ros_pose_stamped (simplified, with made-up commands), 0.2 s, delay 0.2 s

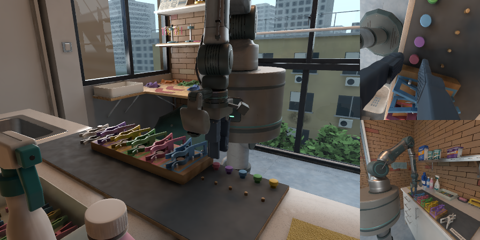R 425 115 67, 0 0 -100, 100 -2 0, 30. Base. Camera 967 414 347, -76 -58 -28, -60 80 -3
pose: {position: {x: 0.4248, y: 0.1147, z: 0.0673}, orientation: {x: -0.713, y: -0.701, z: -0.001, w: 0.000}}
gripper: {position: 0.0300}
base: {forward: 0.0000, left: 0.0000, turn_left: 0.000}

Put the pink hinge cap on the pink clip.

pose: {position: {x: 0.4246, y: 0.1131, z: 0.0350}, orientation: {x: -0.717, y: -0.698, z: 0.000, w: 0.001}}
base: {forward: 0.0000, left: -0.0001, turn_left: 0.000}
